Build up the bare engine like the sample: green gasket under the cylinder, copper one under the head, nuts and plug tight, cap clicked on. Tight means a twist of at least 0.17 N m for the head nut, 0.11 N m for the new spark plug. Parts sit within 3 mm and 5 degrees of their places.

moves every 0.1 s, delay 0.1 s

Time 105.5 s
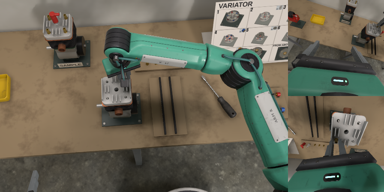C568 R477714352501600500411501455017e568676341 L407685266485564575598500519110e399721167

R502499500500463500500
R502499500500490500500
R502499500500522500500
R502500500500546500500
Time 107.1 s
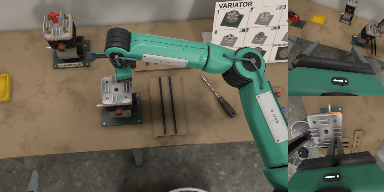C568 R477714352501600499481502598009e568674341 L407685266485564575598500519110e399721167

R501499500501561500500
R501499500501561500500
R501499500501561500500
R501499500500560500500
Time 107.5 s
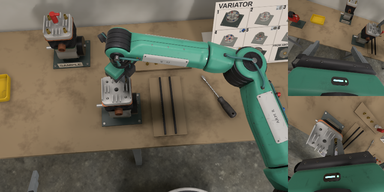C568 R477714352500600499571500570009e569673341 L407685266485564575598500519110e399721168

R501499500500561500500
R502499500500561499500
R502499500501560499500
R502499500501561499500
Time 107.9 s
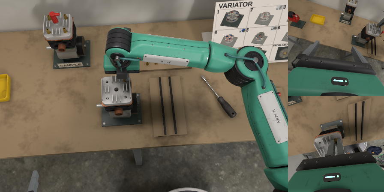C568 R477714352500600499600500491009e569671341 L407685266485564575598500519110e399721167

R502499500501561500500
R502499500500557500500
R502499500500536500500
R502499500500514500500
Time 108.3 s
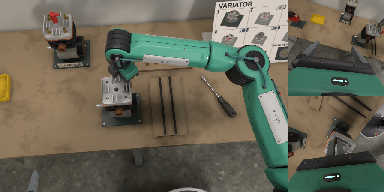C568 R477714352500600500566500425009e569669340 L407685266485564575598500519110e399721167

hold
hold
R502499500500501500514
R502499500500497500508
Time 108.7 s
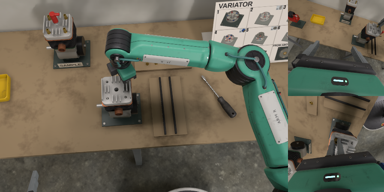C568 R477714352500600500548500412009e569669340 L407685266485564575598500519110e399721167

R501499500500476500500
R501499499500453500500
R501500499500441500500
R502500499500439500500
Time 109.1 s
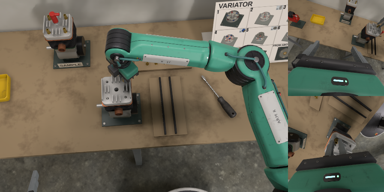C568 R477714352500600500573500432017e569670340 L407685266485564575598500519110e399721167

R502499500500439501500
R501498499499439501500
R502499500500439500500e497501499
R501500499500439500500
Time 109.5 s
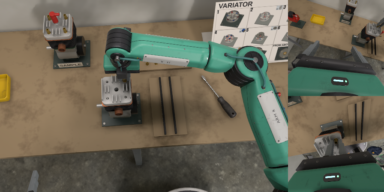C568 R477714352500600500600500501017e569672341 L407685266485564575598500519110e399721167

R501499499500439501500
R502499499499439501500
R502499500500439501500
R502499500500440501500
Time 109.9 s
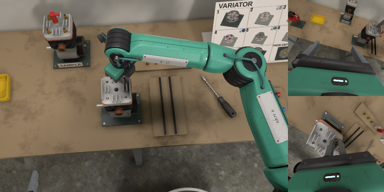C568 R477714352500600499554501584017e569673341 L407685266485564575598500519110e399721168

R502499500500440500500
R502499500500439500500
R501499499499439500500
R501499499499439501500
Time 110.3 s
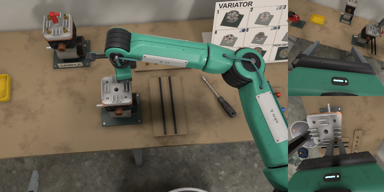C568 R477714352501600499471501596017e568675341 L407685266485564575598500519110e399721168

R501500500500439501500
R502500500500439501500
R502499499500439500500
R502498499500440500500
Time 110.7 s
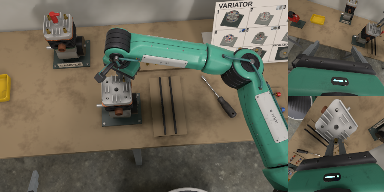C568 R477714352501600500412501548017e568676341 L407685266485564575598500519110e399721168

R501499500500439500500
R501499500499439500500
R501499500499438500500
R502499500500444501483
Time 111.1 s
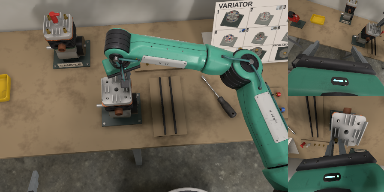C568 R477714352502600500411501454017e567677341 L407685266485564575598500519110e399721168

R502499499500464501500
R502499500500490500500
R502499500500522499500
R502499500500546499500e498495498
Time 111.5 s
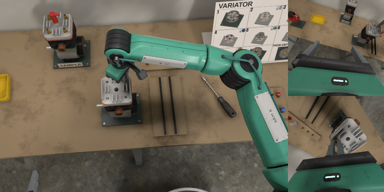C568 R477714352501600500446501416009e568678341 L407685266485564575598500519110e399721168

R502499500500558500500
R502499500501560500500
R502499499501561499500
R502499499500562499500
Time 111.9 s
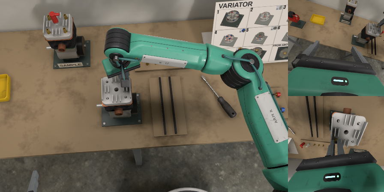C568 R477714352501600500403501474009e568676341 L407685266485564575598500519110e399721168

R502499499500561500500
R502499499501560500500
R502499499501561499500
R502499499500562499500
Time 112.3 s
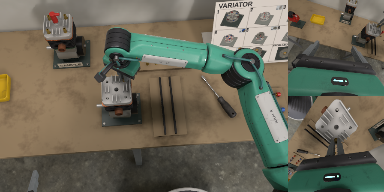C568 R477714352501600499412501548009e568675341 L407685266485564575598500519110e399721168

R501499499500561500500
R501499500500561500500
R501499500500560500500
R501499500501560500500
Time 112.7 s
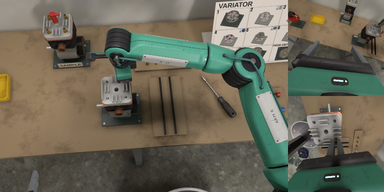C568 R477714352501600499492501600009e568674341 L407685266485564575598500519110e399721168

R501499500501561500500
R501499500501561499500
R501499500500561499500
R501499500500561500500
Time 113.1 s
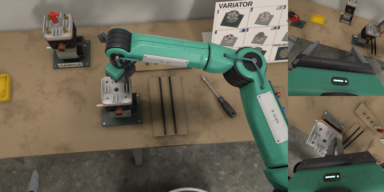C568 R477714352500600499571500570009e569673341 L407685266485564575598500519110e399721168

R501499500501561500500
R501499500501561500500
R501499500501561500500
R502499500500561500500
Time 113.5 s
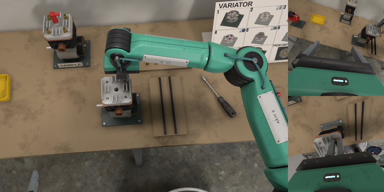C568 R477714352500600500600500491009e569672341 L407685266485564575598500519110e399721168

R502499500500561500500
R502499500500558499500
R502499500500537499500e497494498
R502499500500515500500
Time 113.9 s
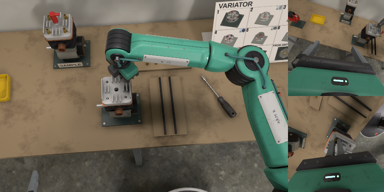C568 R477714352500600500559500419009e569670340 L407685266485564575598500519110e399721168

hold
hold
R502499500500500500514
R502499500500496500508
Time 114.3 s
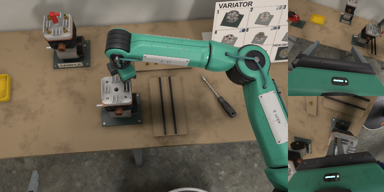C568 R477714352500600500547500412009e569669340 L407685266485564575598500519110e399721167

R502499500500476500500
R501499500500453500500
R501500499500441500500
R501500499500439501500
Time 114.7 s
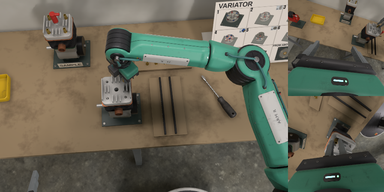C568 R477714352500600500573500432017e569670340 L407685266485564575598500519110e399721167

R502499499500439501500
R502499500500439501500
R502499499500439500500
R501500500500439500500
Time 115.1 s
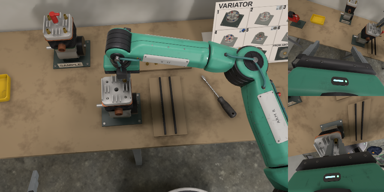C568 R477714352500600500599500512017e569672341 L407685266485564575598500519110e399721167

R501499500500439501500
R502499500499439501500
R502499499499440500500
R502499499500439500500
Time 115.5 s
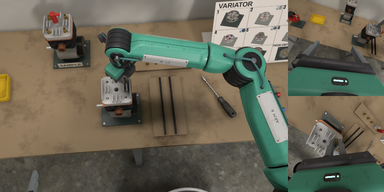C568 R477715352500600499554501584017e569674341 L407685266485564575598500519110e399721167

R501499499500438501500
R502499500500440501500
R502500500499440501500
R502500500499440500500
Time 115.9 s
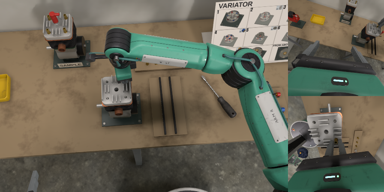C568 R477714352501600499470501595017e568675341 L407685266485564575598500519110e399721167

R501499499500439500500
R500499499500439501500
R500499498499439501500
R500499497499439501500
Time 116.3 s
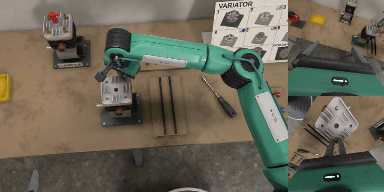C568 R477715353502600500408502539017e568676341 L407685266485564575598500519110e399721168

R500499498500439501500e498498499
R501499500500439500500
R502499500500439500500
R502499500500443501483
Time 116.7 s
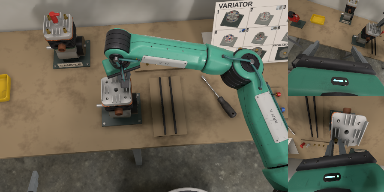C568 R477715352501600500411501455017e568676341 L407685265485564575598500519110e399721168

R502499500500465501500
R502499500500490500500
R502499500500520499500
R502499500500543499500
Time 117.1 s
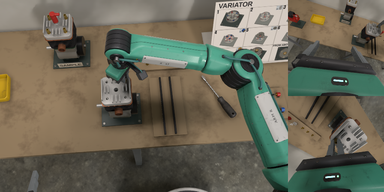C568 R477715352501600500446501416009e568677341 L407685266485564575598500519110e399721168

R502499500500556500500
R502499500501558500500
R502499500501558499500
R502499500501558499500
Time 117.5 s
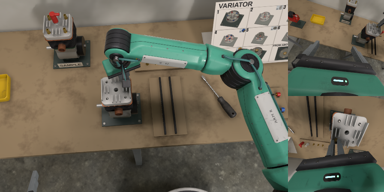C568 R477715352501600500404501471009e568676341 L407685266485564575598500519110e399721168

R502499500500557500500
R502499500500558500500
R502499500500558499500
R502499500501558499500
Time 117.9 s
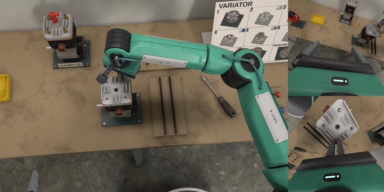C568 R477715352501600499414501551009e568676341 L407685266485564575598500519110e399721168

R502499500501558499500
R502499500500558499500
R502499500500557500500
R502499500500558500500
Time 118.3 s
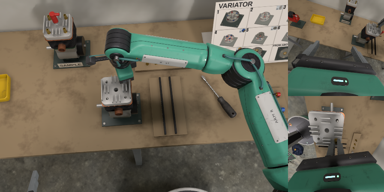C568 R477715352501600499469501595009e568675341 L407685266485564575598500519110e399721168

R502499500501558499500
R502499500500559499500
R501499500500558499500
R502499500501558500500
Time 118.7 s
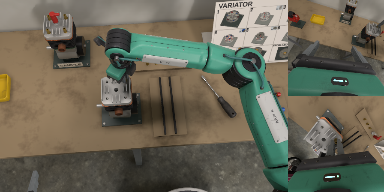C568 R477715352501600499549501587009e569674341 L407685266485564575598500519110e399721168

R502500500501558500500
R502500500500558500500e499493499
R502500500500558499500
R502500500500558499500
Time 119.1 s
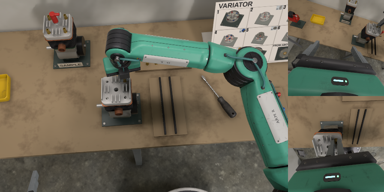C568 R477715352500600500599500512009e569672341 L407685266485564575598500519110e399721168

R501500500500558499500
R501500500500554500500
R501500500500535500500
hold
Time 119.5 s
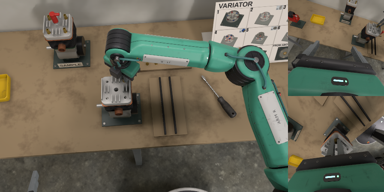C568 R477715352500600500577500436009e569670340 L407685266485564575598500519110e399721168

hold
hold
R501500500500505500500
R501500500501510500500
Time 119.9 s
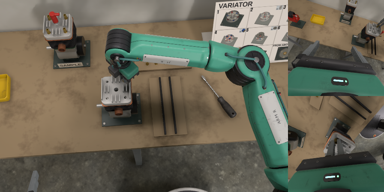C568 R477715352500600500569500428009e569670340 L407685266485564575598500519110e399721168

R501500500501512500500
R501500500500511500500
R501500500500511500500
R501500500500512500500
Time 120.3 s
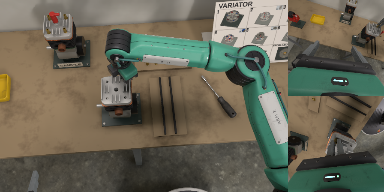C568 R477715352500600500558500418009e569669340 L407685266485564575598500519110e399721168

R501499500500512500500
R501499500500511500500
R501499500500507500500
hold
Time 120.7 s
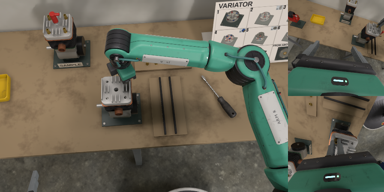C568 R477715352501600500546500411009e569669340 L407685266485564575598500519110e399721168

hold
R501499500500505501500
R501499500501508501500
R501499500501510500500
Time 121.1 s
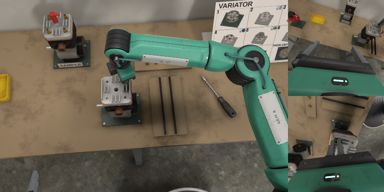C568 R477715352501600500541500409009e569669340 L407685266485564575598500519110e399721168

R501499500500510500500
hold
R501499500500503501500
hold
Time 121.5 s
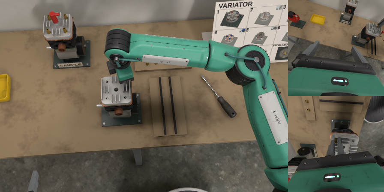C568 R477715352501600500530500405009e569668340 L407685266485564575598500519110e399721168

hold
R501499500500501500517
hold
hold
